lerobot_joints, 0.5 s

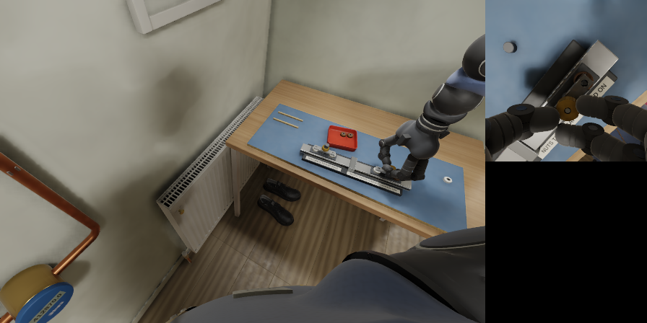R joints 17 115 -32 137 -63 6 -45, 393 -565 78, 0 0 -100, -99 11 0, 5, tips 0 -18 159, 15 19 161, -15 0 157. Torso joints 536. Base. Camera 138 -16 606, 60 -17 -78, -26 -96 1
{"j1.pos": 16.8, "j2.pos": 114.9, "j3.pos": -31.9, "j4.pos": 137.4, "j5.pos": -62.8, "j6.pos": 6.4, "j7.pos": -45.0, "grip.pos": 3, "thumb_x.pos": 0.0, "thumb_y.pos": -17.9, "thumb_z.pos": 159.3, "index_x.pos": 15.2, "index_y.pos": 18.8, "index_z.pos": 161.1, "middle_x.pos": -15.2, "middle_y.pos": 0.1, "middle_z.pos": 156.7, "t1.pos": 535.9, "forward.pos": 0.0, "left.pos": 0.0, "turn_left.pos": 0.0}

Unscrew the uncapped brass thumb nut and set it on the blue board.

{"j1.pos": 17.0, "j2.pos": 115.9, "j3.pos": -33.2, "j4.pos": 137.7, "j5.pos": -61.5, "j6.pos": 6.4, "j7.pos": -81.0, "grip.pos": 0, "thumb_x.pos": 0.0, "thumb_y.pos": -8.5, "thumb_z.pos": 153.6, "index_x.pos": 15.2, "index_y.pos": 8.5, "index_z.pos": 156.6, "middle_x.pos": -15.2, "middle_y.pos": -0.1, "middle_z.pos": 156.7, "t1.pos": 536.1, "forward.pos": 0.0, "left.pos": 0.1, "turn_left.pos": 0.0}
